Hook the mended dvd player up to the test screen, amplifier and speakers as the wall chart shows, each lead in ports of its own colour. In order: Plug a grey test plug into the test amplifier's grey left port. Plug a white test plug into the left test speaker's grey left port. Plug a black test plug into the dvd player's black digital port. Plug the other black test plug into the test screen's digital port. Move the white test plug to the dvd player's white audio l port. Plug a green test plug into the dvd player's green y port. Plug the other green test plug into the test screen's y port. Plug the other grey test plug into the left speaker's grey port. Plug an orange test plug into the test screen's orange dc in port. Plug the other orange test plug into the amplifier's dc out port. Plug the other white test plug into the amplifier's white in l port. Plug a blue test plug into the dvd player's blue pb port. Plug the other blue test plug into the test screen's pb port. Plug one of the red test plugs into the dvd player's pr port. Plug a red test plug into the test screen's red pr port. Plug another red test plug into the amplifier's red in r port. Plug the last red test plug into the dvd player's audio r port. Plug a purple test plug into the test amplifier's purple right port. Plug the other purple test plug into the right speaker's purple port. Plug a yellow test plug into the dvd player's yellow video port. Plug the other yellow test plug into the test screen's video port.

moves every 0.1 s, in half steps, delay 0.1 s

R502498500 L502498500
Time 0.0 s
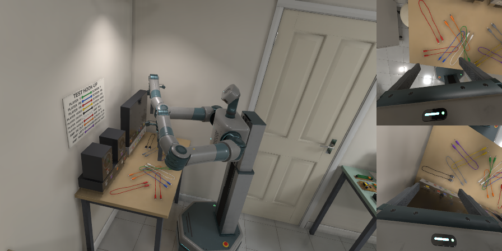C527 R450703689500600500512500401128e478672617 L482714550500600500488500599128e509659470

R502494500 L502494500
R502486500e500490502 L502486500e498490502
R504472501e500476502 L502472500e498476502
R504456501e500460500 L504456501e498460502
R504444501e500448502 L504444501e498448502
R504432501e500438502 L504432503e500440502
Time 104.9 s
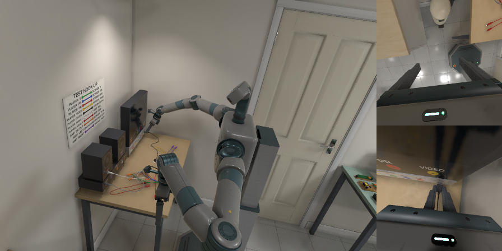C527 R440768707457590507517501599018e540669675 L497706429500600500517500599128e543651359

R483500503
R481500503
R479500504
R481500505
R500500500502500502500
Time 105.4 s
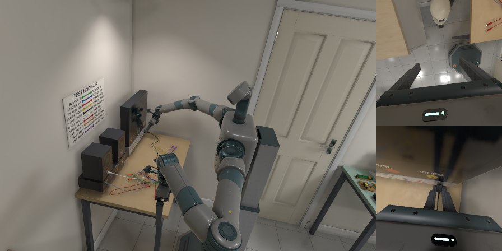C527 R438768707458591506517501599018e537671673 L497706429500600500517500599128e543651359

hold
hold
hold
hold
hold
R498500498
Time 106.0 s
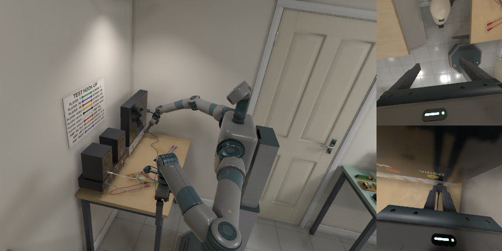C527 R438768707457590507517500599018e538670674 L497706429500600500517500599128e543651359

hold
hold
R502498500500500500500
hold
hold
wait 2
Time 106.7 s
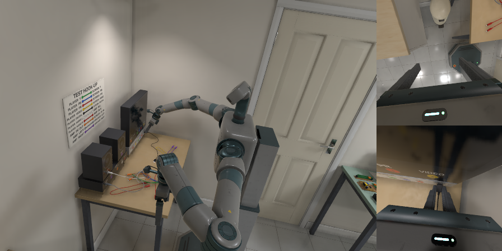C527 R438768707457590507517500599018e538670674 L497706429500600500517500599128e543651359

hold
R502498498
hold
R502498498500500500515
R502498498500500500512
R500500498500500502500
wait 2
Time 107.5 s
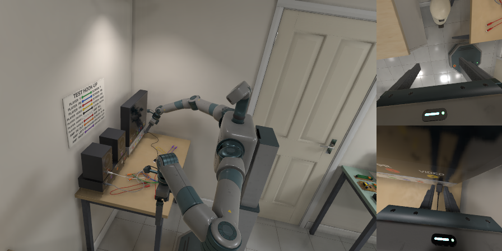C527 R438769707457590507517500599030e539670674 L497706430500600500517500599128e543651359

R509488497
R517476497
R534456492500498500500
R552440481500494500500
R570438459500482502500
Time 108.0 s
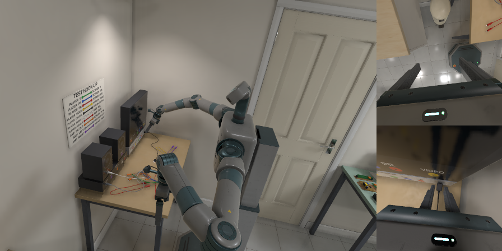C527 R441765706457590507517500599030e545665678 L497706430500600500517500599128e543651359

R583452433500466502500
R587474410499452504500
R584492393499440504500
R575504385499434506500
R565510382497430506500
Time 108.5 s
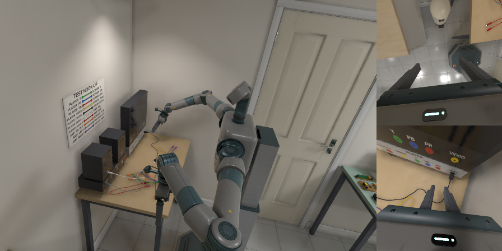C527 R458758691454589495488499599030e566660686 L497706430500600500517500599128e543651359

R549512381495428505500
R531512380495424505500
R515512379495422505500e475516494
R505512379495422505500
R507512381495424505500
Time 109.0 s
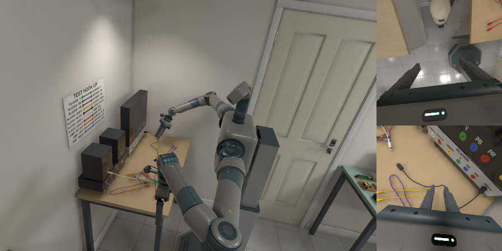C527 R466760667460587470440500580030e567662686 L497706430500600500517500599128e543651359

R515512381493424503500
R527512383493426503500
R534512386493428503500
R533520402493438503500
R528532420496450501500
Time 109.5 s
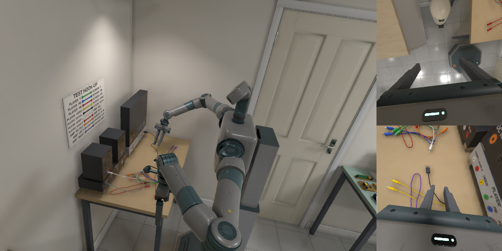C527 R470764643480585451407500538030e558668683 L497706430500600500517500599128e543650359

R521540447496468499500e460526483
R513542472498482500500e470520487
R508532489
hold
R502506498
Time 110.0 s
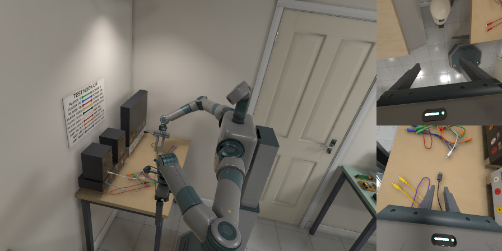C527 R473771634490583446402501520030e553672680 L497706430500600500517500599128e543651359

hold
hold
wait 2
R500498498
R498500486
R495504469500502500500
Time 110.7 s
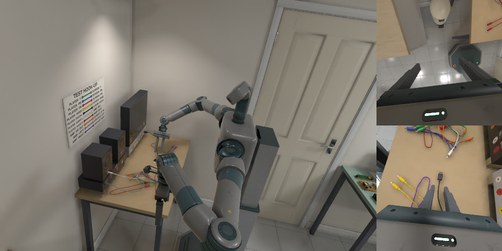C527 R473772634490583446402501520030e553672680 L497706430500600500517500599128e543651359

R493510450500504500500
R490516439
R492524440500504500500
R493532448
R496534465
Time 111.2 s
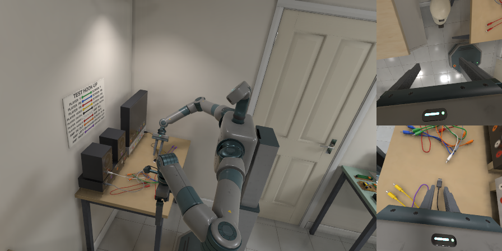C527 R471775624489583446402501522030e548674678 L497706429500600500517500599128e543651359

R498532479
R499520492
R501510496
hold
hold
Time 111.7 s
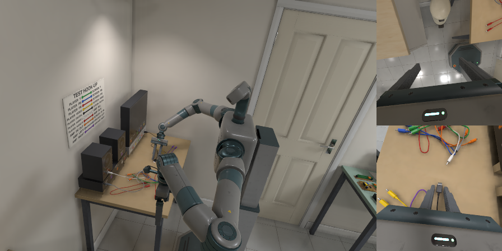C527 R471780620488583446402501522030e547677677 L497706430500600500517500599128e543651359

hold
hold
R502498500500500500470
hold
hold
hold
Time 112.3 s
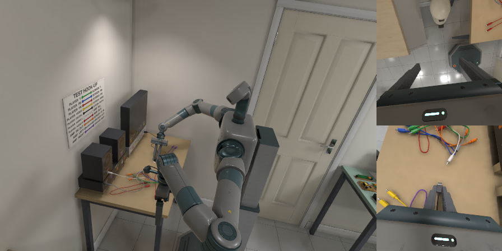C527 R471780620488583446402501522018e547677677 L497706429500600500517500599128e543651359

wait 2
R502496500
R502480500
R500460500500502502500
R497430504500508502500e512460514
R491406507500516500500
R478400519500536500500
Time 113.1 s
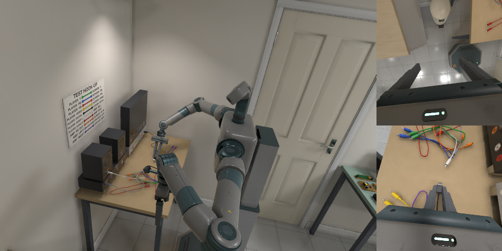C527 R470771621486583447403500526018e549671679 L497706430500600500517500599128e543651359

R465406528500558500500
R457420537498572500500
R453428538498576500500
R455436537498576502500
R455440535500572502500
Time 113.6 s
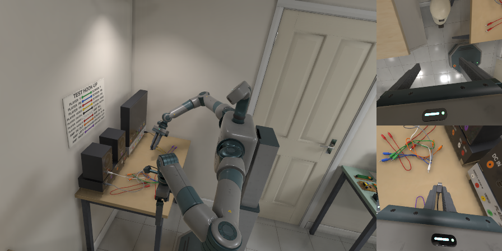C527 R461754628463584459426501567018e557660683 L497706430500600500517500599128e543651359

R456444533500572502500
R456444533500572500500e502498500
R455442537500576500500e500510500
R452440540500580500500
R446438543500582502500
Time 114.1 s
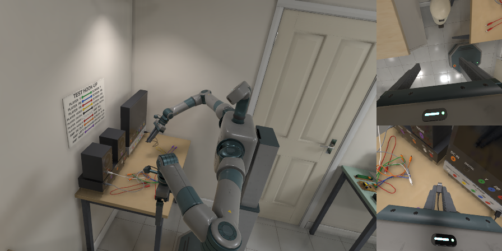C527 R452743635448584483470500595018e558659684 L497706429500600500517500599128e543651359

R436454544500580502500
R426478542500574502500
R425514534502552502500
R431542524502530500500
R447550515e442522472
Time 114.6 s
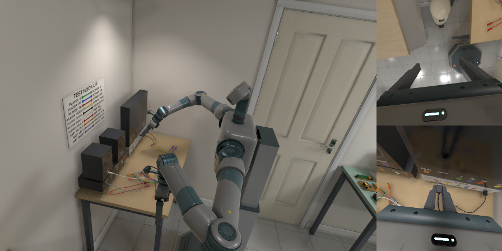C527 R437740642446584508514500599018e545662678 L497706429500600500517500599128e543651359

R464544510500506500500
R481526505500502502500
hold
hold
hold
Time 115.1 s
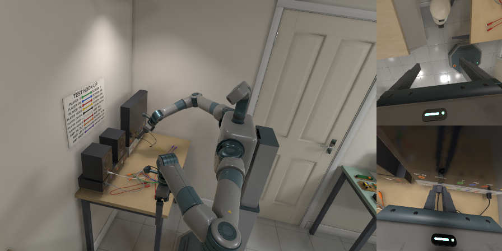C527 R432746643445583509517500599018e540664676 L497706429500600500517500599128e543651359

hold
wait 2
R500498502
R497498504
R493496503
R489496504
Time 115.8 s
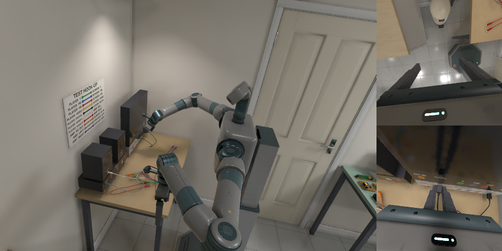C527 R431747644446583509517500599018e539664676 L497706429500600500517500599128e543651359

R487496504
R487498502
R489498502
R489498502
R487498502
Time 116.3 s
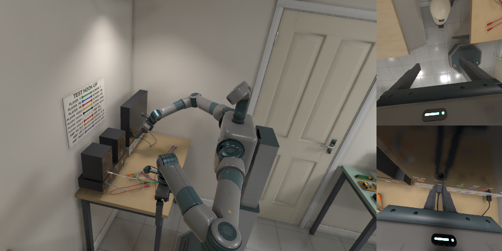C527 R429746644446584509517500599018e538664675 L497706429500600500517500599128e543651359

R485498503
R483498505
R481498505
R479500504
R500500500500500500500
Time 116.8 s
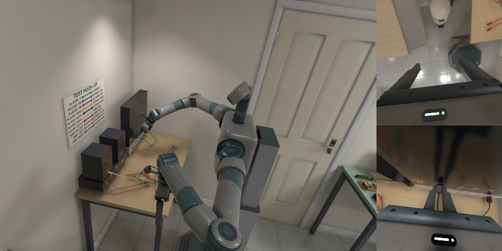C527 R427746644447584509517500599018e536664674 L497706429500600500517500599128e543651359

hold
hold
hold
R500500500500500502500
hold
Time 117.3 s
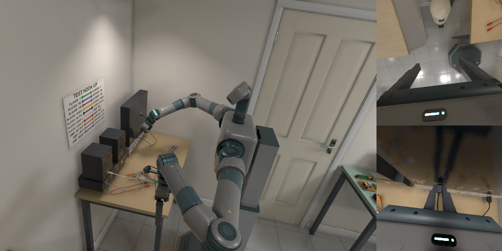C527 R427746644447584509517500599018e536664674 L497706429500600500517500599128e543651359

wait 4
R502498500
hold
hold
hold
R502498500500500500515
R502498500500500500512
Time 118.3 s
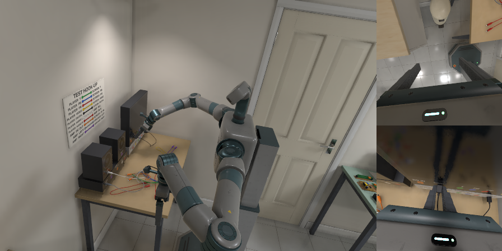C527 R427746644446584509517501599019e537664674 L497706429500600500517500599128e543651359

hold
hold
hold
R502498500502500502500
hold
R511486498
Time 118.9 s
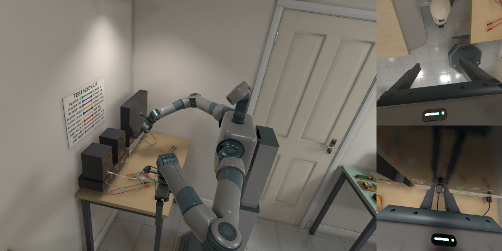C527 R427746644446583509517500599030e537665674 L497706429500600500517500599128e543651359

R523472496
R541450485
R556436469
R568436435
R572450401e502480502
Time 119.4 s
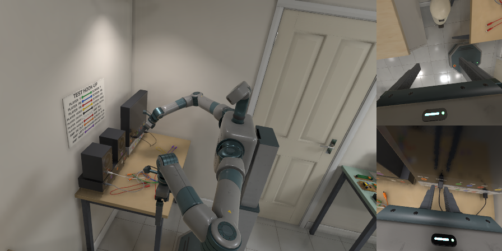C527 R435737640445583510517500599030e542661677 L497706430500600500517500599128e543651359

R569470374
R563484359
R555490349
R549492346e419512453
R539494344e403514438
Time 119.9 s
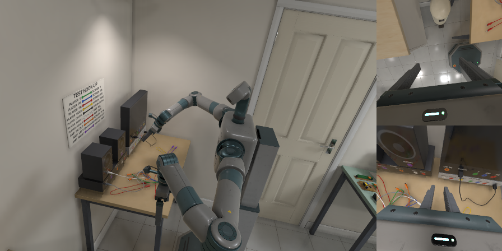C527 R448733611445583510517500599030e534662673 L497706429500600500517500599128e543651359

R528494342e390514422
R510494341e381518404
R491494342e377516389
R472494345e383514382
R457494350e390512373
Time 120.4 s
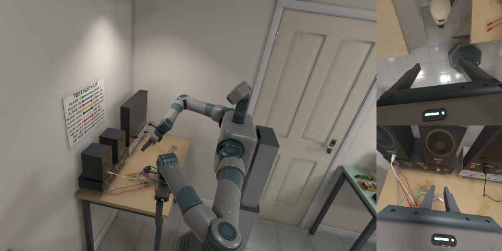C527 R449732578445583510517500599030e510665653 L497706429500600500517500599128e543651359

R440492357e399504367
R427492361
R415492369
R408494374
R402500385
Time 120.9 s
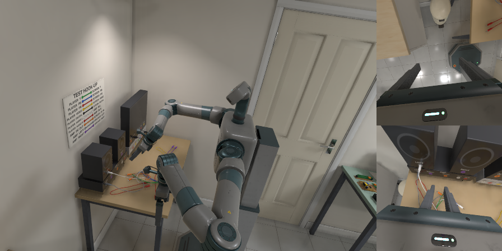C527 R434731549446584510518499598030e492666624 L497706429500600500517500599128e543651359

R401510395e456506379
R412530424
R427546455500498502500
R448552483
R466544498
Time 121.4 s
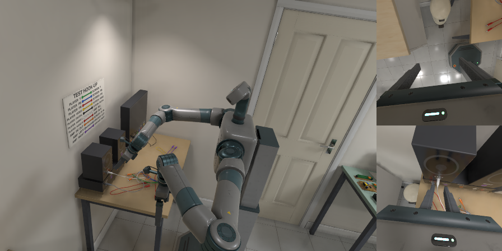C527 R416738533446584510517499599030e486669604 L497706429500600500517500599128e543651359

R481530505
hold
hold
hold
hold
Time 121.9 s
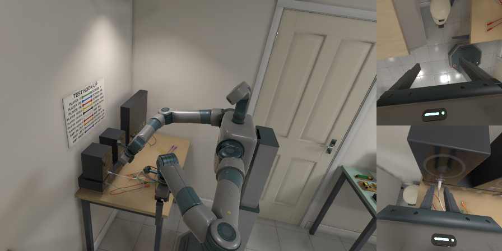C527 R414742533446583510517499599030e486672603 L497706429500600500517500599128e543651359

hold
hold
hold
R503498505
hold
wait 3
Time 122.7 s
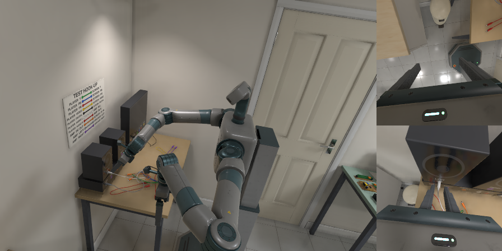C527 R414742534446583510517499599030e486672604 L497706429500600500517500599128e543651359

R495506503
R487516504
R483526505
R481528507
R481528507
R481524507
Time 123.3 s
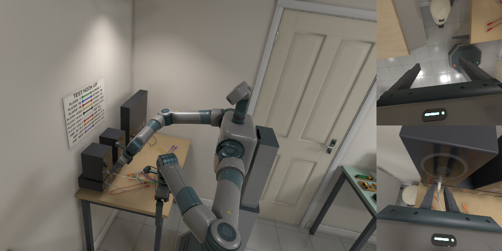C527 R411746535446583510517499599030e486675602 L497706429500600500517500599128e543651359

R489516504
R495508503
hold
hold
hold
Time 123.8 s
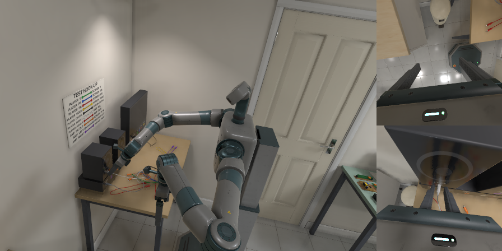C527 R408749535446583510517499599030e486676601 L497706429500600500517500599128e543651359

R504498503500500500470
hold
hold
R502498502
hold
hold
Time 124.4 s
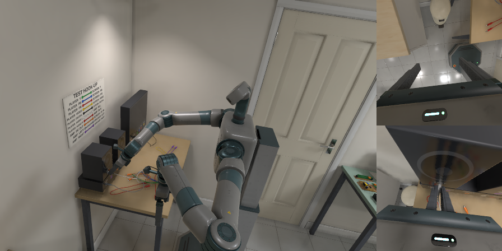C527 R408749535446583509516499599011e486676601 L497706429500600500517500599128e543651359

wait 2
R510498502
R518498501
R524496500
R533496498
R535496498
R533496498
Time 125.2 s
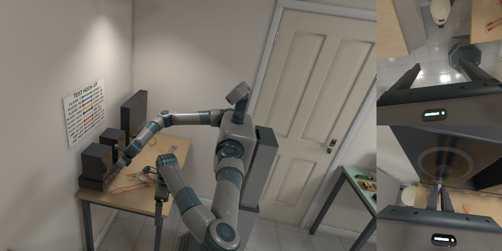C527 R411749534445583509516500599011e487676603 L497706429500600500517500599128e543651359

R527498497
R527500497
R534494494
R546482494
R566464495e500480520
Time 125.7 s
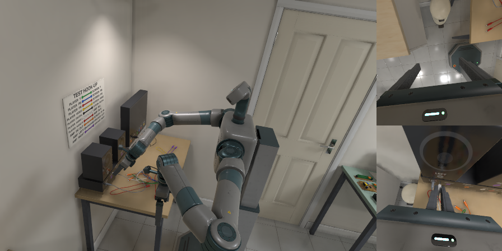C527 R417749534446583510517499599011e487677604 L497706429500600500517500599128e543651359

R579446504
R578428520500500500500
R567414536
R555406548500500500500
R547402555500500502500
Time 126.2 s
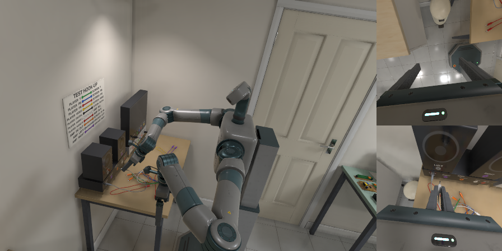C527 R431736536445583509516500599011e488669614 L497706429500600500517500599128e543651359

R545402559e516436562
R544400561502502502500
R544398561
R545398559502500502500
R543398558
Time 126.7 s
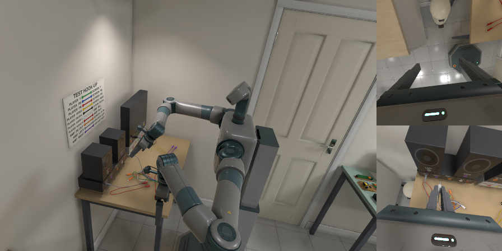C527 R440716548443582509516500599011e492656627 L497706429500600500517500599128e543651359

R541398558502500502500
R537394553
R536392549502502502500e528430539
R531388542501502504500e528424535
R528386537
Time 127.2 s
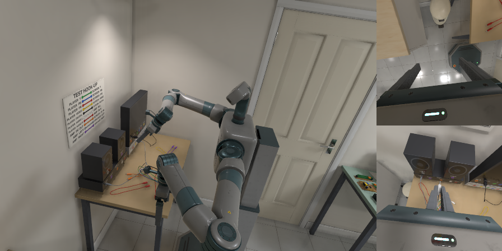C527 R448694559442581510516500599011e498642637 L497706429500600500517500599128e543651359

R523382530501500504500
R518382525501500504500
R515380519501500504500e525422508
R510380512501500506500e532402504
R507382507501500506500e533402500
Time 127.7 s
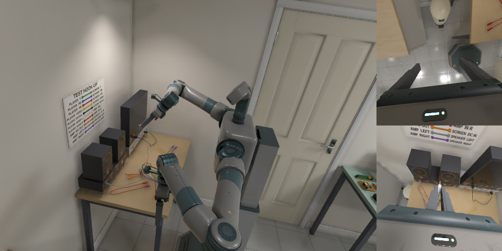C527 R451670564439579511517500599011e504626641 L497706429500600500517500599128e543651359

R506390503501500506500e527418495
R506410503
R504432503501500504500
R502460502
hold
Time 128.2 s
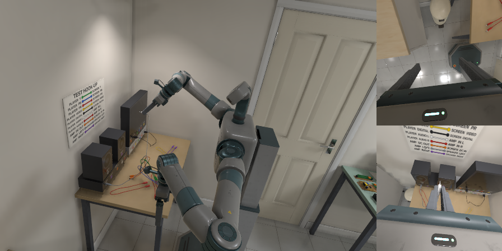C527 R452651565436576511517499599011e508614640 L497706429500600500517500599128e543651359

hold
hold
hold
hold
hold
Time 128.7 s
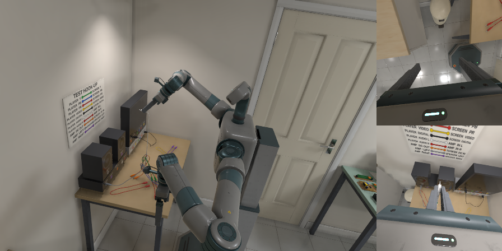C527 R452650565436576511517499599011e508613640 L497706429500600500517500599128e543651359

hold
hold
hold
hold
hold
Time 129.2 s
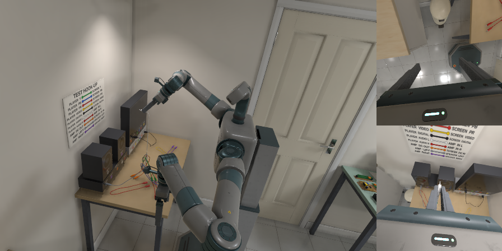C527 R452650565436576511517499599011e508613640 L497706429500600500517500599128e543651359

hold
hold
hold
hold
hold
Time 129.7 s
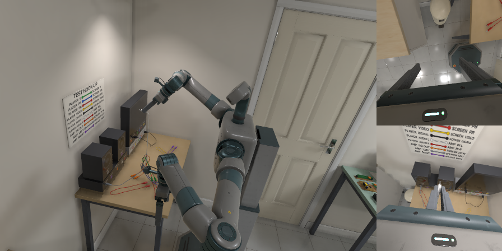C527 R452650565436576511517499599011e508613640 L497706429500600500517500599128e543651359

hold
hold
hold
hold
hold
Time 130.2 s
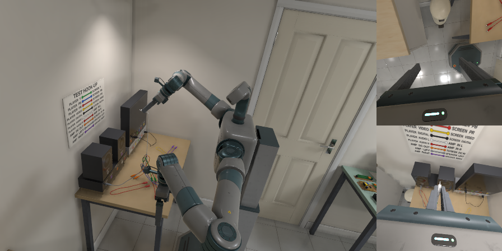C527 R452650565436576511517499599011e508613640 L497706429500600500517500599128e543651359

hold
hold
hold
hold
hold
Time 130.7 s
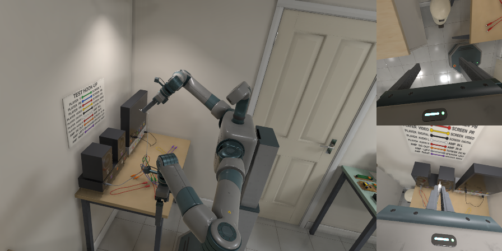C527 R452650565436576511517499599011e508613640 L497706429500600500517500599128e543651359

hold
hold
hold
hold
hold
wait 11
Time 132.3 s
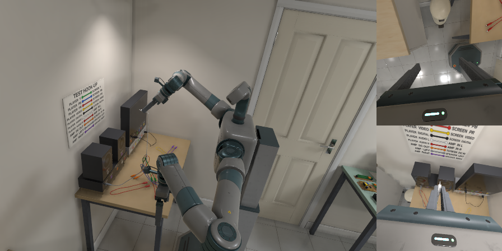C527 R452650565436576511517499599011e508613640 L497706429500600500517500599128e543651359

hold
hold
hold
hold
hold
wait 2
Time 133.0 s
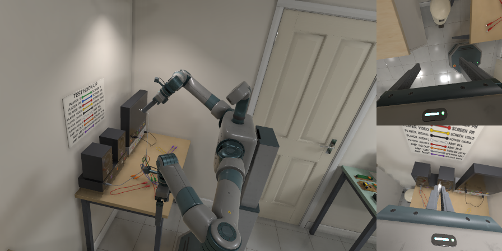C527 R452650565436576511517499599010e508613640 L497706429500600500517500599128e543651359

hold
hold
hold
hold
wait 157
R504454503501500508500e511474498
